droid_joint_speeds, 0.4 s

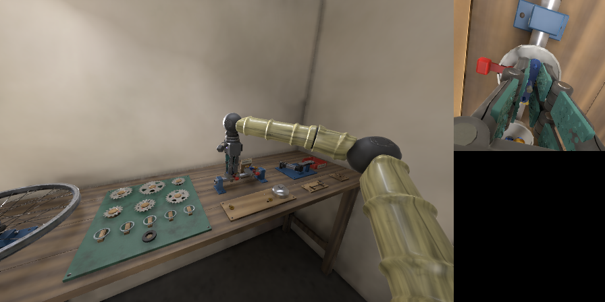R joints 116 39 78 89 110 95 -53, 800 -186 101, 1 0 -100, 98 20 1, 11. Torso joints 396. Base. Head -12 19. Camera 141 -20 436, 92 -20 -33, -21 -98 0

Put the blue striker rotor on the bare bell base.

[0.00, -0.01, 0.00, -0.01, 0.01, 0.01, -0.01, 0.76, 0.000, 0.000, 0.000, 0.000, 0.00, 0.00]
